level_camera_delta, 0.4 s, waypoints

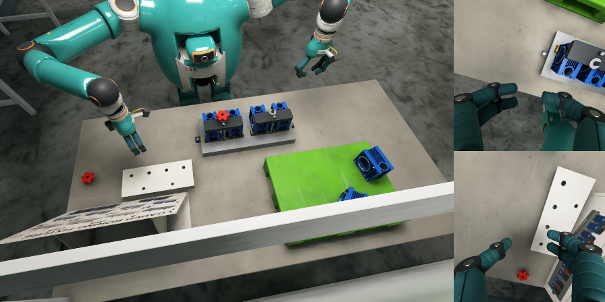R -316 666 424, 1 100 0, 48 0 -88, 56, tips 0 -37 145, 12 36 146, -12 36 146. L 294 600 670, 0 100 0, -91 0 -42, 33, tips 0 26 129, 12 -25 131, -12 -24 130. Base. Camera 822, -1 87 50, 100 1 0

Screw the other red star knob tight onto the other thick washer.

R405536468499447500501t500500500i500500500m500500500 L500500500500500500501t500500500i500500500m500500500 B500500500
